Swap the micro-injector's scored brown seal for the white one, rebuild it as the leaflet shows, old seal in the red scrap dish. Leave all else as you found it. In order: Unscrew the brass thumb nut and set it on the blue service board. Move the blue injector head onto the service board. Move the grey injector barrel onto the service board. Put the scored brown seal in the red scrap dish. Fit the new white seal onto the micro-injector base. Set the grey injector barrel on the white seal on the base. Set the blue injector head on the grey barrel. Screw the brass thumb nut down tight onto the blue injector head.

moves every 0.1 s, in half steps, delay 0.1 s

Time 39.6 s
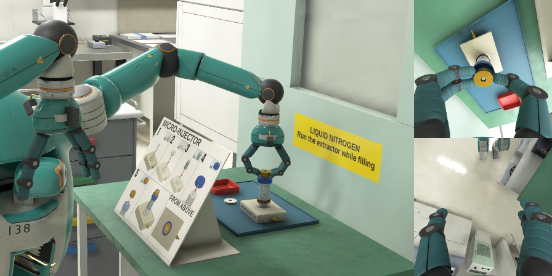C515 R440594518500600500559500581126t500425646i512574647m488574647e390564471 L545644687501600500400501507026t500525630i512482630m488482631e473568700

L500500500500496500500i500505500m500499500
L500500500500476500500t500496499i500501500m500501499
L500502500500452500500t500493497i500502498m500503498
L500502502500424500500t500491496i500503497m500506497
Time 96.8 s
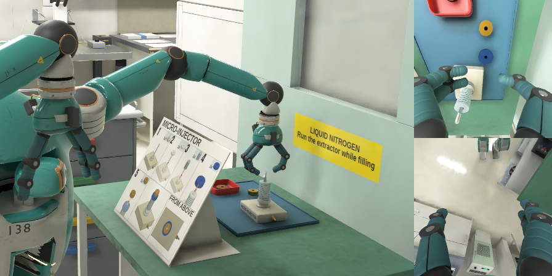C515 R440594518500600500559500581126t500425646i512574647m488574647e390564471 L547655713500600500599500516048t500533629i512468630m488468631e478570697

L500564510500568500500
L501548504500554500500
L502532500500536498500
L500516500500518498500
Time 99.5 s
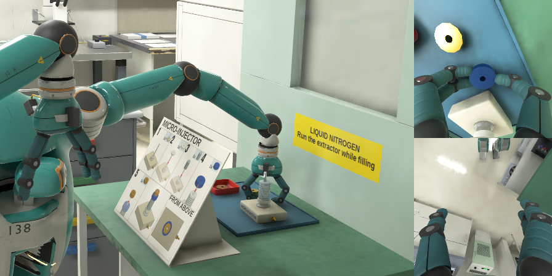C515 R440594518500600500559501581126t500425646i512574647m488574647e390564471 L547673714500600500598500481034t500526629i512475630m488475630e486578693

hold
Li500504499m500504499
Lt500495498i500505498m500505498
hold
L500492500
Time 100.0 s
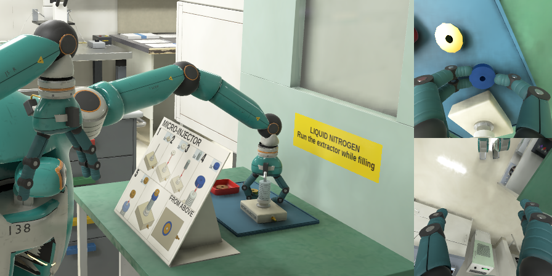C515 R440594518500600500559501581126t500425646i512574647m488574647e390564471 L547673714500600500598500481033t500526629i512476630m488476630e486578693

L500480500
L498460500
L499440496
L498418488
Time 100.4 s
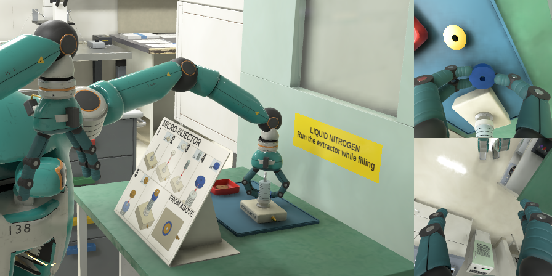C515 R440594518500600500559501581126t500425646i512574647m488574647e390564471 L547663713501600500598499481033t500526629i512476630m488476630e482574694

L496404477
L494400463
L492408450500500502500
L490420434e471488516
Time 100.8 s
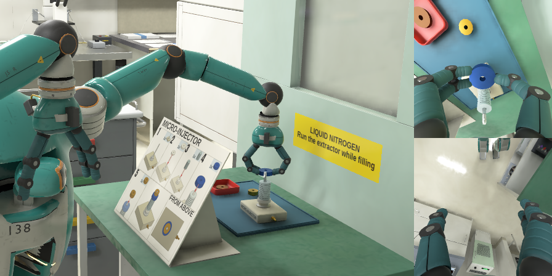C515 R440594518500600500559501581126t500425646i512574647m488574647e390564471 L546643704500600500598500481033t500526629i512476630m488476630e474567699

L491436420
L490464409500500500500
L488490413
L491510432
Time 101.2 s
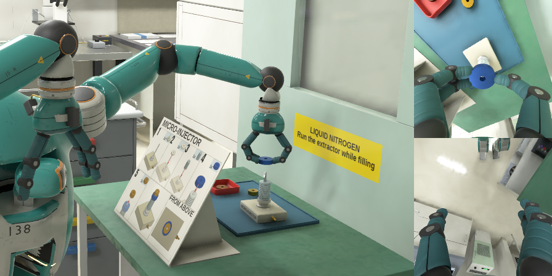C515 R440594518500600500559501581126t500425646i512574647m488574647e391564471 L544636685501600500598499481033t500526629i512476630m488476630e471566700

L495518455
L500512478
hold
L500500500
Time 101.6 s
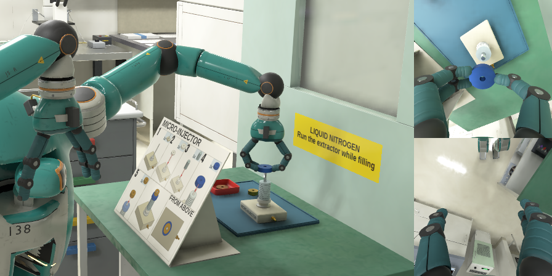C515 R440594518500600500559501581126t500425646i512574647m488574647e391564471 L543639681500600500598500481033t500526629i512476630m488476630e472566700

hold
L499500504
L504502515502500500500
L506506527
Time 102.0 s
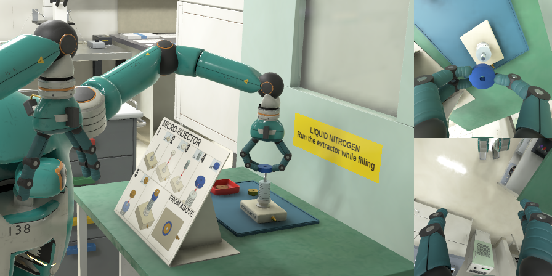C515 R440594518500600500559500581126t500425646i512574647m488574647e391564471 L544639682500600500598500481033t500526629i512476630m488476630e472566700

L505508529502500500500
L504510525502500500500
L502512514
L501512504
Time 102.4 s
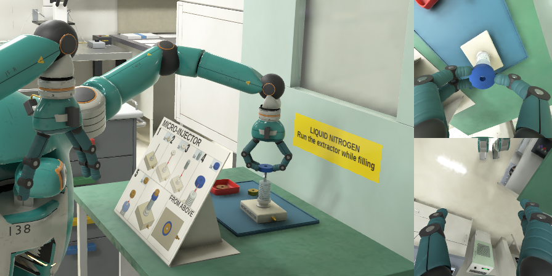C515 R440594518500600500559500581126t500425646i512574647m488574647e391564471 L544641687500600501598500481033t500526629i512476630m488476630e473566699

L500510500
L500512500
L500522500
L500530500
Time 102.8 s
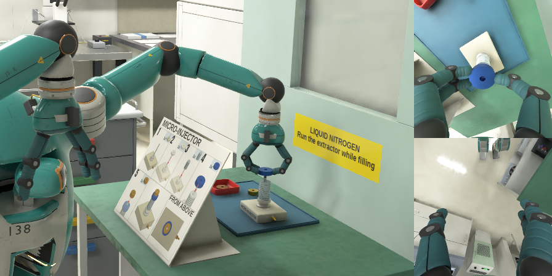C515 R440594518500600500559500581126t500425646i512574647m488574647e391564471 L545644687500600501598500481033t500526629i512476630m488476630e474566699

L500528500
L500520500
L500510500
hold
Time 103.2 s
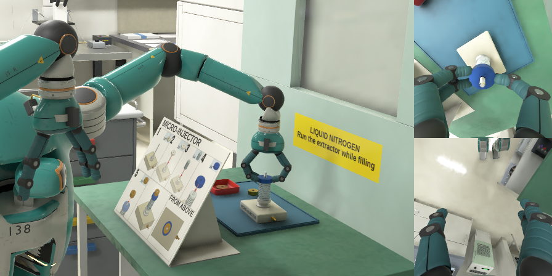C515 R440594518500600500559500581126t500425646i512574647m488574647e391564471 L544649688500600501598500481033t500526629i512476630m488476630e474567698

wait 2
Lt500498499i500502499m500502499
Lt500500501i500501500m500501500
Lt500502500i500498500m500498500
Lt500503500i500497500m500497500
Lt500504500i500496500m500496500
Lt500506500i500494500m500494500
Lt500504500
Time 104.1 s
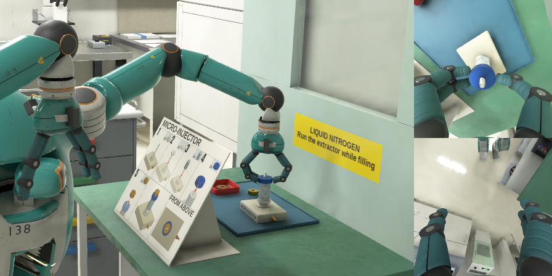C515 R440594518500600500559501581126t500425646i512574647m488574647e391564471 L545649688500600501598500481042t500531629i512472630m488472630e475567698

hold
hold
hold
L500492500
L500474500
